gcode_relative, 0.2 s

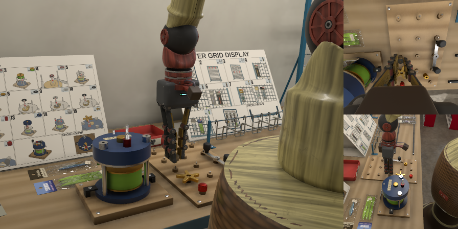R 366 -270 62, 0 0 -100, -65 -76 0, 15. Camera 84 472 385, 36 -89 -28, -93 -38 2

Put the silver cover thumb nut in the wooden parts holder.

G91 G1 X0.2 Y-0.1 Z-13.7 A0.0 B0.0 C0.0 S9.0
